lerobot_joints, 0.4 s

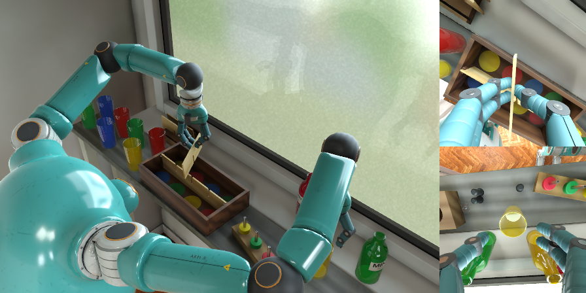R joints 95 92 -61 91 104 -106 -68, 450 -426 1110, -1 -1 -100, -5 100 -1, 69, tips 0 -44 146, 12 43 147, -12 43 147. L joints 119 48 -76 100 -71 95 21, 431 50 1091, 4 5 -100, 55 -84 -2, 0, tips 0 8 144, 12 -7 146, -12 -7 146. Torso joints 461. Base. Camera -138 -776 1868, 49 61 -62, 77 -64 -1
{"right_j1.pos": 95.4, "right_j2.pos": 91.7, "right_j3.pos": -60.7, "right_j4.pos": 91.2, "right_j5.pos": 104.2, "right_j6.pos": -106.1, "right_j7.pos": -67.7, "right_grip.pos": 55, "right_thumb_x.pos": 0.0, "right_thumb_y.pos": -44.0, "right_thumb_z.pos": 145.7, "right_index_x.pos": 11.5, "right_index_y.pos": 42.5, "right_index_z.pos": 146.5, "right_middle_x.pos": -11.5, "right_middle_y.pos": 42.5, "right_middle_z.pos": 146.5, "left_j1.pos": 119.4, "left_j2.pos": 48.0, "left_j3.pos": -76.2, "left_j4.pos": 99.6, "left_j5.pos": -70.8, "left_j6.pos": 94.6, "left_j7.pos": 21.2, "left_grip.pos": 0, "left_thumb_x.pos": 0.0, "left_thumb_y.pos": 8.2, "left_thumb_z.pos": 144.4, "left_index_x.pos": 11.5, "left_index_y.pos": -6.8, "left_index_z.pos": 146.4, "left_middle_x.pos": -11.5, "left_middle_y.pos": -6.9, "left_middle_z.pos": 146.3, "t1.pos": 461.5, "forward.pos": 0.0, "left.pos": 0.0, "turn_left.pos": 0.0}

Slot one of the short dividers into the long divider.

{"right_j1.pos": 95.4, "right_j2.pos": 91.7, "right_j3.pos": -60.7, "right_j4.pos": 91.3, "right_j5.pos": 104.3, "right_j6.pos": -106.1, "right_j7.pos": -67.6, "right_grip.pos": 56, "right_thumb_x.pos": 0.0, "right_thumb_y.pos": -44.6, "right_thumb_z.pos": 145.6, "right_index_x.pos": 11.5, "right_index_y.pos": 42.1, "right_index_z.pos": 146.5, "right_middle_x.pos": -11.5, "right_middle_y.pos": 42.1, "right_middle_z.pos": 146.5, "left_j1.pos": 121.5, "left_j2.pos": 30.6, "left_j3.pos": -74.2, "left_j4.pos": 88.1, "left_j5.pos": -72.8, "left_j6.pos": 96.2, "left_j7.pos": 2.4, "left_grip.pos": 0, "left_thumb_x.pos": 0.0, "left_thumb_y.pos": -10.9, "left_thumb_z.pos": 133.0, "left_index_x.pos": 11.5, "left_index_y.pos": 10.1, "left_index_z.pos": 138.3, "left_middle_x.pos": -11.5, "left_middle_y.pos": 10.0, "left_middle_z.pos": 138.2, "t1.pos": 461.5, "forward.pos": -0.2, "left.pos": -0.2, "turn_left.pos": 0.0}
